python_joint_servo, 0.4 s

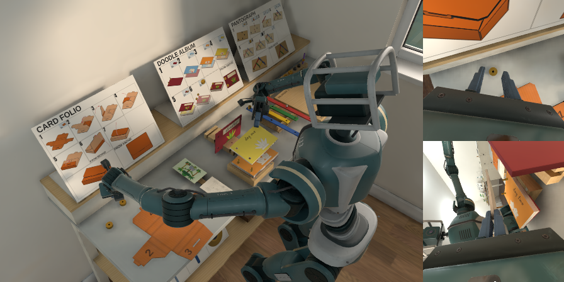R joints 89 43 -120 73 -2 88 -34, 421 -145 133, -51 84 -18, 15 -12 -98, 5. L joints 101 55 -125 61 -55 47 -37, 607 445 76, 40 -22 -89, -48 -87 -1, 38. Torso joints 357. Base. Camera -209 847 1156, 48 -54 -69, -74 -67 1
right.servo_j([1.547, 0.749, -2.095, 1.281, -0.030, 1.529, -0.585])
right.gripper.move(0.005)
left.servo_j([1.756, 0.967, -2.181, 1.069, -0.952, 0.826, -0.649])
left.gripper.move(0.038)
torso.move(0.357)
base.move(0.000, 0.000, 0.000)

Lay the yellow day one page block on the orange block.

right.servo_j([1.453, 0.716, -2.110, 1.236, 0.002, 1.556, -0.543])
right.gripper.move(0.000)
